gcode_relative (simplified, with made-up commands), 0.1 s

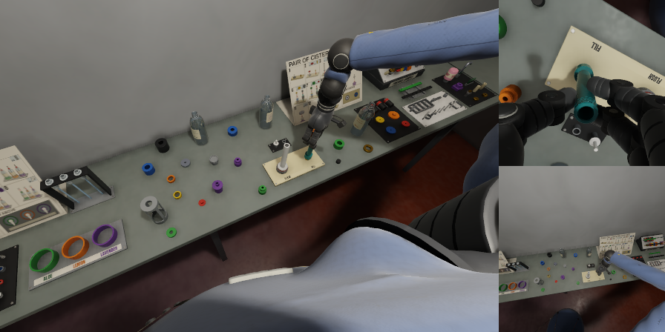R 603 -493 139, 0 0 -100, -47 88 0, 5, tips 0 -15 176, 15 14 177, -15 11 177. Base. Head -21 57. Camera 123 -36 890, 51 -19 -84, -36 -93 0

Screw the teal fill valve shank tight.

G91 G1 X-0.8 Y0.0 Z0.1 A0.0 B0.0 C-10.4 S0.0
